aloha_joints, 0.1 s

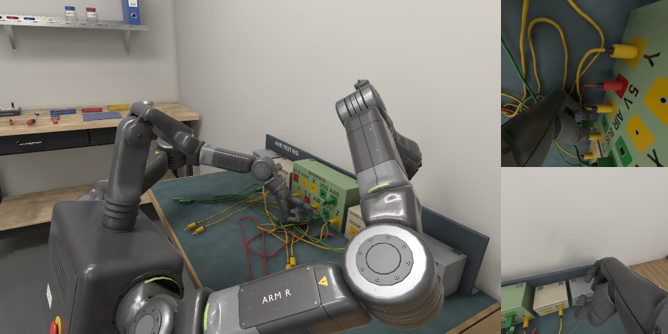R joints 146 44 -92 87 81 -88 96, 620 -237 272, 37 37 -85, 72 -70 0, 14, tips 17 26 106, 17 67 108, 6 44 74, -10 41 66, -22 39 60. L joints 123 30 -108 85 114 -41 173, 674 3 34, 54 -82 -19, 15 -13 98, 1, tips 9 -36 125, 17 -59 127, 6 -45 62, -10 -43 55, -22 -42 51. Torso joints 119. Base. Camera -40 -573 531, 58 74 -35, 79 -61 2
[2.146, 0.515, -1.878, 1.481, 1.989, -0.716, 3.017, 0.01, 0.009, -0.036, 0.125, 0.017, -0.059, 0.127, 0.006, -0.045, 0.062, -0.010, -0.043, 0.055, -0.022, -0.042, 0.051, 2.552, 0.770, -1.607, 1.525, 1.406, -1.541, 1.673, 0.15, 0.017, 0.026, 0.106, 0.017, 0.067, 0.108, 0.006, 0.044, 0.074, -0.010, 0.041, 0.066, -0.022, 0.039, 0.060, 0.119, 0.000, 0.000, 0.000]

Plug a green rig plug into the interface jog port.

[2.217, 0.532, -1.950, 1.537, 2.053, -0.670, 3.018, 0.00, 0.016, -0.051, 0.120, 0.019, -0.042, 0.122, 0.006, -0.045, 0.062, -0.010, -0.043, 0.055, -0.021, -0.041, 0.051, 2.557, 0.769, -1.605, 1.523, 1.408, -1.544, 1.671, 0.14, 0.017, 0.026, 0.106, 0.017, 0.067, 0.108, 0.006, 0.044, 0.073, -0.010, 0.041, 0.066, -0.021, 0.039, 0.060, 0.118, 0.000, 0.000, 0.000]
